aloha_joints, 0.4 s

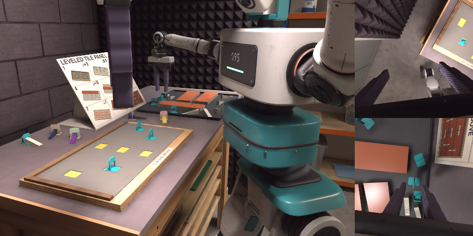R joints 99 107 -86 72 -97 101 -85, 204 -734 972, 0 0 -100, 75 -66 0, 40. L joints 140 40 -116 82 125 -104 37, 458 268 1192, 0 0 -100, 0 -100 0, 128. Torso joints 362. Base. Camera 475 686 1277, -23 -92 -31, -97 24 -1
[2.436, 0.706, -2.028, 1.432, 2.175, -1.808, 0.649, 1.00, 1.728, 1.870, -1.507, 1.254, -1.688, 1.759, -1.478, 0.31, 0.362, 0.000, 0.000, 0.000]

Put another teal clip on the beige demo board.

[2.436, 0.707, -2.028, 1.432, 2.175, -1.808, 0.649, 1.00, 1.710, 1.878, -1.580, 1.252, -1.646, 1.678, -1.477, 0.19, 0.362, 0.000, 0.000, 0.000]
